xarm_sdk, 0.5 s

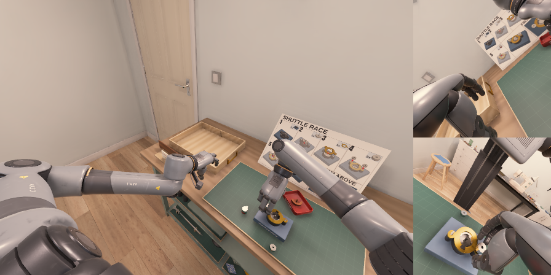R 544 5 878, 0 1 -100, -96 29 0, 30, tips 17 23 123, 26 70 125, 6 70 125, -13 40 67. L 550 280 925, 34 5 -94, -92 21 -33, 69, tips 16 -4 124, 27 -89 125, 6 -89 125, -13 -40 67. Camera 127 44 1440, 71 41 -57, 50 -87 0
right.set_servo_cartesian([544.3, 5.3, 877.8, 179.8, 0.3, -106.8])
right.set_gripper_position(268)
right.move_thumb(17.0, 23.4, 123.3)
right.move_index(25.6, 70.1, 124.7)
right.move_middle(5.6, 70.2, 124.8)
right.move_ring(-13.1, 40.5, 66.6)
left.set_servo_cartesian([549.6, 279.5, 925.4, -160.9, 6.5, -100.4])
left.set_gripper_position(608)
left.move_thumb(16.4, -4.1, 123.6)
left.move_index(27.4, -89.3, 124.9)
left.move_middle(5.6, -89.2, 124.5)
left.move_ring(-13.1, -40.5, 66.6)

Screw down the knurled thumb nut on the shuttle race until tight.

right.set_servo_cartesian([545.6, 4.9, 877.8, 180.1, -0.2, -99.1])
right.set_gripper_position(111)
right.move_thumb(17.1, 30.8, 123.1)
right.move_index(25.1, 61.0, 124.8)
right.move_middle(5.6, 60.5, 124.9)
right.move_ring(-13.1, 40.0, 66.9)
left.set_servo_cartesian([549.6, 279.6, 925.3, -160.9, 6.4, -100.5])
left.set_gripper_position(613)
left.move_thumb(16.5, -4.2, 123.6)
left.move_index(27.7, -89.5, 124.9)
left.move_middle(5.6, -89.4, 124.6)
left.move_ring(-13.2, -40.6, 66.2)
